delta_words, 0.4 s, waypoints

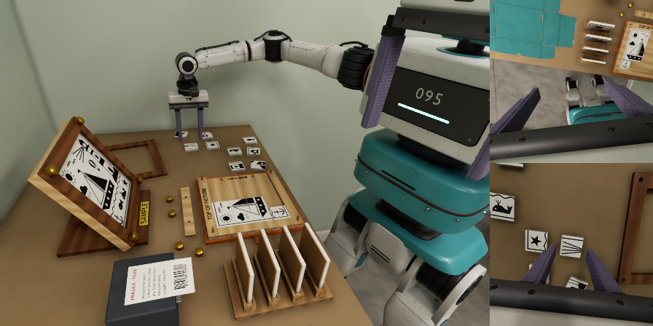R -174 485 930, 0 100 0, -96 0 -27, 59. L 220 154 314, 0 100 0, -52 0 86, 128. Base. Camera 1391, 2 53 85, 100 -5 0

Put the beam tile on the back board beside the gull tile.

R right 1 down 30 near 1 tipaway 0 L right 0 B500500500
